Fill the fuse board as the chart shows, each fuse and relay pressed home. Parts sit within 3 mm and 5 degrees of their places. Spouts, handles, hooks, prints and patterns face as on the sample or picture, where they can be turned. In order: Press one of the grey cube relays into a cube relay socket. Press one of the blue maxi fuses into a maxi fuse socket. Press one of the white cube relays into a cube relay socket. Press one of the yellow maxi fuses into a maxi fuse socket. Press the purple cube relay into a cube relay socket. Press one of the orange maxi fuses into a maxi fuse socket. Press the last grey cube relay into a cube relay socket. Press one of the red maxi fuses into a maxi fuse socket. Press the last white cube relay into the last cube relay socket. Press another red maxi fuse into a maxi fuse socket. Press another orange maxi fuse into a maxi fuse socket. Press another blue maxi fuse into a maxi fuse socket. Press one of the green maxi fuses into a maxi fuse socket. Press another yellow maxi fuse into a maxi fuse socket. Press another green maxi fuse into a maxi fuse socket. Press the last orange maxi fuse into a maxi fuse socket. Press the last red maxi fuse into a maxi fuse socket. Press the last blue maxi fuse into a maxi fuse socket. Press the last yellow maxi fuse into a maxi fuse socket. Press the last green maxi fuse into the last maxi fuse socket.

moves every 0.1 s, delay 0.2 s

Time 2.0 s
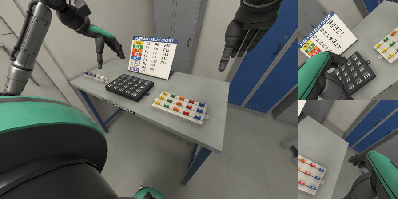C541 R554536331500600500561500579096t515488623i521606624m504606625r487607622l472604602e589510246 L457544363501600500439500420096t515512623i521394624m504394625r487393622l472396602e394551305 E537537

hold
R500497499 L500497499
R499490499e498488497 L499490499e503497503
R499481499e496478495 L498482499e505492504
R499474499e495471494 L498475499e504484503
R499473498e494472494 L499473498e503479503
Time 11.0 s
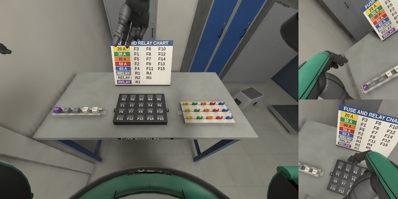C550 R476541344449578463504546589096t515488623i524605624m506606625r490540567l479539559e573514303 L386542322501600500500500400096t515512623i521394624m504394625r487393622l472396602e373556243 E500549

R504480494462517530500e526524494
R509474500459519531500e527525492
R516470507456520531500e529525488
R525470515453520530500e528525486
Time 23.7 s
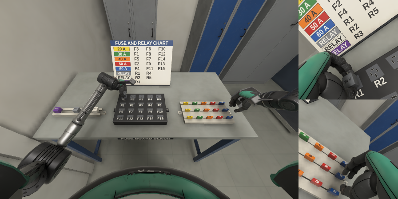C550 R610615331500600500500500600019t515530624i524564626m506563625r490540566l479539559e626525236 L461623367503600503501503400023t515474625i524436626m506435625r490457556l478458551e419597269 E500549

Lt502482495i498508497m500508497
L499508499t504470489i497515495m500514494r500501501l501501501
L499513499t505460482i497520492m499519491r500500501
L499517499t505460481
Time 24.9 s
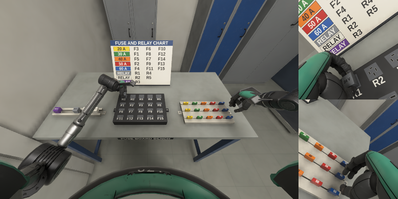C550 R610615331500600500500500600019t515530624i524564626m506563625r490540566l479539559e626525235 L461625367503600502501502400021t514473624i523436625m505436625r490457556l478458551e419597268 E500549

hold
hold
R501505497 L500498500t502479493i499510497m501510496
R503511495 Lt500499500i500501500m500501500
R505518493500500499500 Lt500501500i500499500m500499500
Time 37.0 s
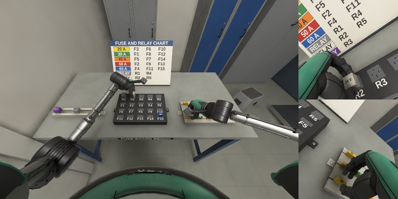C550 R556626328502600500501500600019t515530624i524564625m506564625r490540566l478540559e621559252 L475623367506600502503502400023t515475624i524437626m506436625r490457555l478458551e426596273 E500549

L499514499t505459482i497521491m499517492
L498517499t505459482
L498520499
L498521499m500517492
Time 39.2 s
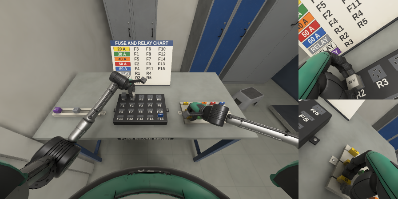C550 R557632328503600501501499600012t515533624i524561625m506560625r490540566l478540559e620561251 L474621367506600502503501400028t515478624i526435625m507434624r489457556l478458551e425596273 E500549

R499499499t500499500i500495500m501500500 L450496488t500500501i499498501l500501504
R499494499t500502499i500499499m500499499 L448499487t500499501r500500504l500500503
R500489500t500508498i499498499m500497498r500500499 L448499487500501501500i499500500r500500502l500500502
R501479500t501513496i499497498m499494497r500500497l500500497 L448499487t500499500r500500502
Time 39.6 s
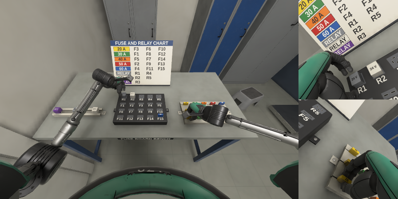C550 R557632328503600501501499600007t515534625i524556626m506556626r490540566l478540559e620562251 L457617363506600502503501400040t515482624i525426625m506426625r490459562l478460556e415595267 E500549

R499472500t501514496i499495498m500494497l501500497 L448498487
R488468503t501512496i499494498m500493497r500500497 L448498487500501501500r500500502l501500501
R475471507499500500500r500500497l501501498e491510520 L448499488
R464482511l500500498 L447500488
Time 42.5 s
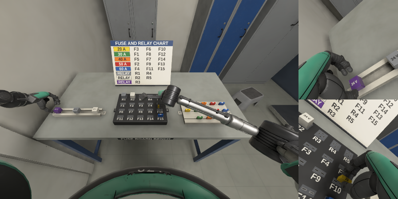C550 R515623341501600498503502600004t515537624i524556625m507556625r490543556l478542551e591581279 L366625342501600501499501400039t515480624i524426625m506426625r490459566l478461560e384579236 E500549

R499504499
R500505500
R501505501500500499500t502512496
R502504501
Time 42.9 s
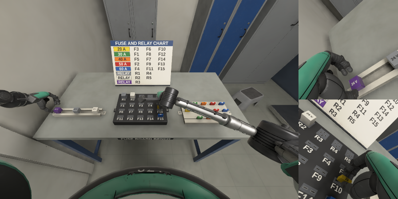C550 R515624340505600500501500600004t515537624i524556625m507556625r490543556l478542551e590582279 L366625342501600501499501400039t515480624i524426625m506426625r490459566l478461560e384579236 E500549

R501505501
R500507500
R500506499
hold
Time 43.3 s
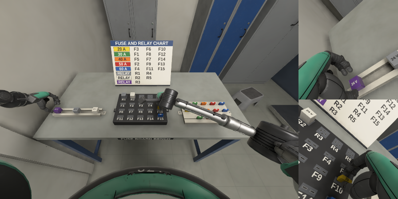C550 R515626341505600500501500600004t516537624i524556625m507556625r490543556l478542551e590582279 L366624342501600501499501400039t515480624i524426625m506426625r490459566l478461560e384579236 E500549

hold
R500507500t503519492i498491496m499490495r500500501
R500511499t504528487i497486494m498485492
R501513499t505529486
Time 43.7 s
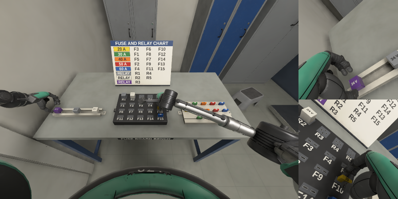C550 R515627341505600501501499600004t516537624i524556625m507556625r490543556l478542551e590582279 L366624342501600501499501400039t515480624i524426625m506426625r490459566l478461560e384579236 E500549

R501514499m499486493r500500499
R501512499
Rt504529487
R501508500
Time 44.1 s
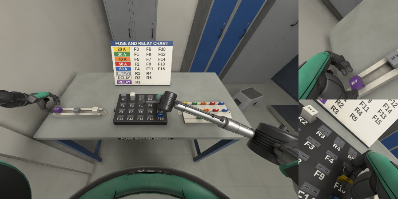C550 R515629341505600501501499600003t515537623i524555624m504555624r490543556l478542551e590583279 L366624342501600501499501400039t515480624i524426625m506426625r490459566l478461560e384579237 E500549

R501503500
R501500500
R500499500
R500498500
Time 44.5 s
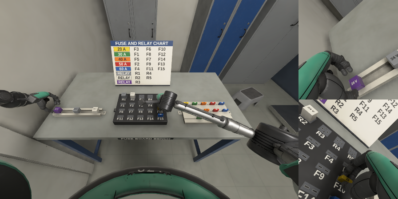C550 R515628341505600501501499600003t515537623i524555625m504555625r490543556l478542551e590583278 L366625342501600501499501400039t515480624i524426625m506426625r490459566l478461560e384579237 E500549

hold
hold
R500500500t503522491i497490496m501489494 L500505500500501501500
Rt501508498i499496499m500496499 L500511499
Rt500499500i500501500m499500500 L499513499
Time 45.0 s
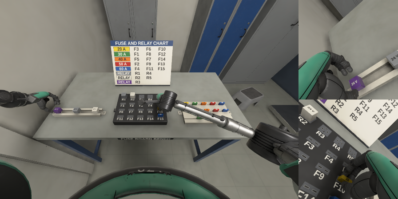C550 R515628341505600500501500600003t515537624i524555625m504555625r490543556l478542551e590583278 L366625342501600501499501400039t515480624i524426625m506426625r490459566l478461560e384579236 E500549

R501498500t500499500i501501500m499501500 L499512499t500497500i500502500m500502500
R502492500t500499500i500502500m500502500 L500510500t500495500i500505500m500504500
R504485499t500499500i500502500m500502500 L500507500t500495500
R514482497t500496500i500505500m500506500r500499501l500499501 L500504500t500495500i500505500m500504500
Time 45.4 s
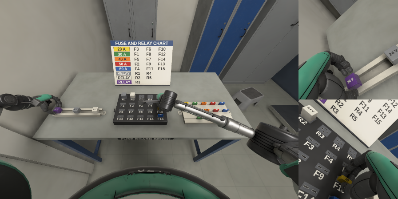C550 R516628341506600500501500600007t515535624i524557625m504557626r490543556l478542551e590583278 L366630342500600501499501400037t515479624i524427625m506427625r490459566l478461560e385580236 E500549

R526483495i500505500m501505500r500500503l500500503e525486492 L500502500t500496500i500505500m500504501
R538490493m501504500r500499504l500499503e534482484 Lt500496500m500504501
R546496492500500501500i500502500m501502500r500497504l501497504 Lt499500500i500500501m500504500
R549500491m501501500r500498506l501498505 Li500499500m500506500
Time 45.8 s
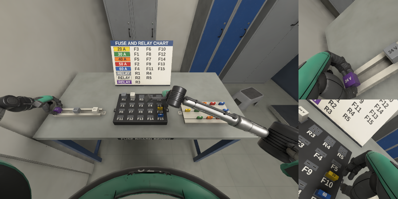C550 R523620339505600501501499600016t515531624i524562625m505562625r490543558l478541553e595579277 L365632342500600501499501400026t515474625i524433625m506432625r490459566l478461560e386581237 E500549

R549500491t500499500i500501500r500500504l500500503 L501498499t500495499i500503499m500502499r500500499
R548500491500500501500r500501503l500501503 L500494500t501488497i499506498m500503498r500500497l501499498
R548501490r500500502l500500502 L500488500t501484496i499507498m500505497
R549501490 L500477500r500500497l501499497
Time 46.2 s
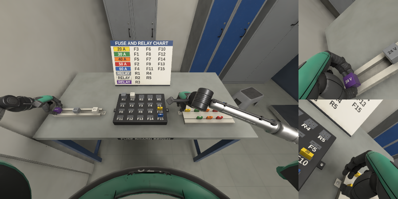C550 R544620335504600501500499600018t515530624i524563625m506564626r490541564l478539558e611570264 L366631342500600501499501400025t515474625i524434625m506434626r490459566l478461560e385581237 E500549

R549502491 L502468500t501487497r500500497
R549503491500501501500r500500501 L511462503l501500498
R548505492 L522464505r500500497l500500498e492489501
R541509493 L535477508
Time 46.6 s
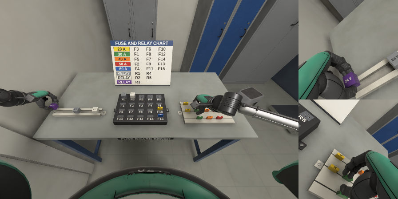C550 R565621331504600501501499600019t515530624i524564625m506564626r490541565l478539559e623554251 L366620342500600501499501400023t515472624i524434625m506434625r490459562l479460556e384578236 E500549

R533512494 L547493510r500499497l500500498
R523510496 L552500511500500499500
R515507498500500501500 L552501511r500499497l500499498
R507504498 L552501511
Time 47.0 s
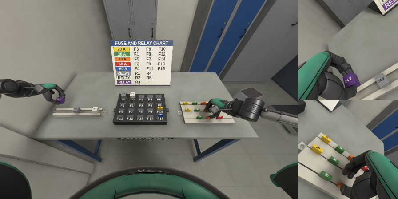C550 R582625328503600501501499600019t515530624i524564625m506564626r490541566l478539559e626540242 L383612345500600501499501400023t515472624i524434625m507434625r490459559l479460554e382576237 E500549

L552501511
L552501511500499499500t502487497r500499499l500499498
L552501511
L552501511
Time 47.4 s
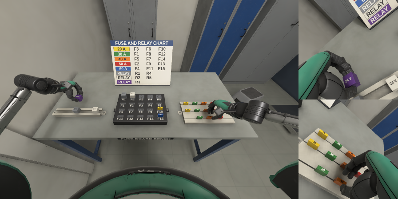C550 R584626327502600501501499600019t515530624i524564625m506564626r490541566l478539559e627538241 L406612350501600501499501400023t515472624i524434625m507434625r490458557l478459552e385580243 E500549

L552501511
L552501511
L552500511500500499500
L552500511
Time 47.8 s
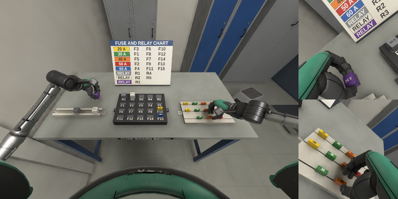C550 R584626327502600501501499600019t515530624i524564625m506564626r490541566l478539559e627538241 L429612354501600501499501400023t515472624i524434625m507434625r490458556l478458551e393586253 E500549

L552501511
L552501511
L552501511
L552501511500499499500
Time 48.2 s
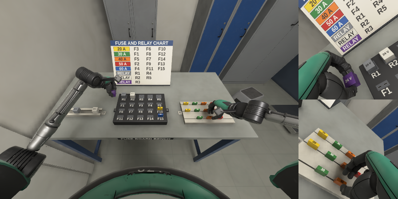C550 R584626327502600501501499600019t515530624i524564625m506564626r490541566l478539559e627538241 L452612359502600501499501400023t515472624i524434625m507434625r490458556l478458551e404591264 E500549

L552501511
L552501511
L550502510
L539509507
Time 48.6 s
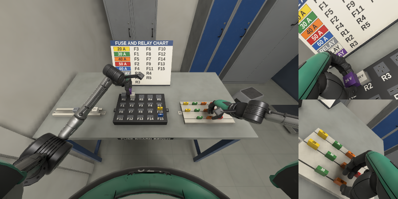C550 R584626327502600501501499600019t515530624i524564625m506564626r490541566l478539559e627538241 L474612363503600501500501400023t515472624i524434625m507434625r490458556l478458551e420593274 E500549

R500500500 L525517505
L511517502501499499500
L503512500
L499507500
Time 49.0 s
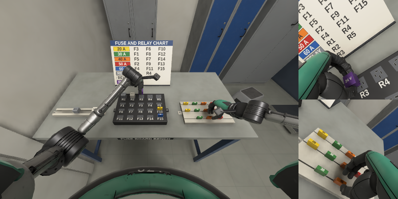C550 R584626327502600501501499600019t515530624i524564625m506564626r490541566l478539559e626538241 L489617366503600501500501400023t515472624i524434625m507434625r490458556l478458551e432593279 E500549

L499502500
hold
hold
hold
hold
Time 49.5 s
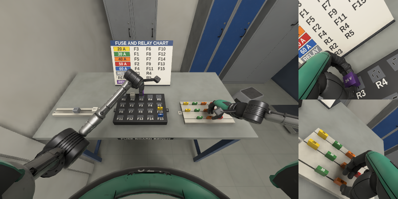C550 R584626327502600501501499600019t515530624i524564625m506564626r490541566l478539559e627538241 L489620367504600502501502400023t515472624i524434625m507434625r490458556l478458551e432594278 E500549

L499499500
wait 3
L500501498500502499500
L500502497500504499500
L499503498
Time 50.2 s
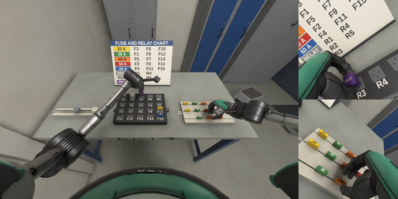C550 R584626327502600501501499600019t515530624i524564625m506564626r490541566l478539559e627538241 L489619367504600502501502400023t515472624i524434625m507434625r490458556l478458551e432594278 E500549

L499503499500501499500
L499504500
L499504501
L499505501
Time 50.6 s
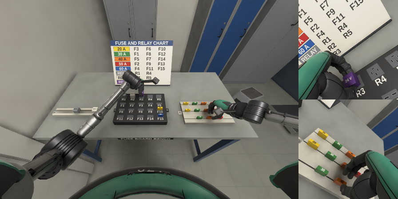C550 R584626327502600501501499600019t515530624i524564625m506564626r490541566l478539559e627538241 L489621366505600502497502400023t515472624i524434625m507434625r490458556l478458551e431595277 E500549

L500506500
L500505499
hold
hold
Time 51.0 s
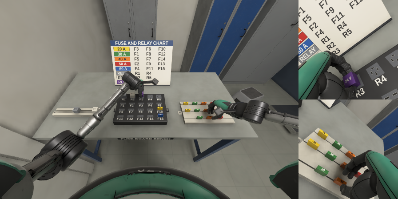C550 R584626327502600501501499600019t515530624i524564625m506564626r490541566l478539559e627538241 L489622366506600502497502400023t516472624i524434625m507434625r490458556l478458551e431595277 E500549

L499509499t501483495i499508498m499507498l501500501
L499514499t502471489i498515496m499513495
L499517498t504461482i497520493m499518492
L498519498m499519492
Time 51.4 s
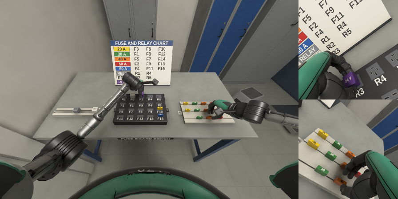C550 R584626327502600501501499600019t515530624i524564625m506564626r490541566l478539559e627538241 L489623366506600502497502400023t515472624i524434625m506434625r490458556l478458551e431595277 E500549

L498520498t505462482
Lr500499499
L498510499l500500499
L499504500
